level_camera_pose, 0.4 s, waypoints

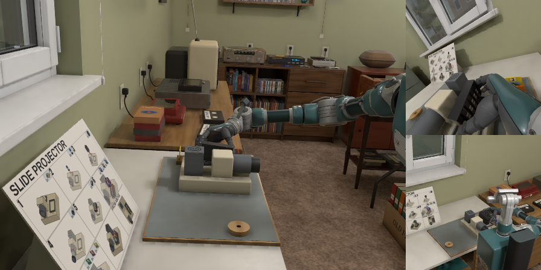R 63 456 1265, -2 46 -89, -99 -11 -3, 96, tips 15 -11 123, 21 104 124, 4 103 125, -12 96 122, -28 97 106. Camera 555, 1 31 95, 100 -4 0
R516614566498546411401489497096t500500500i500500500m500500500r500500500l500500500

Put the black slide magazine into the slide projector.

R516610566498562421401490496086t499501500i500493502m500495501
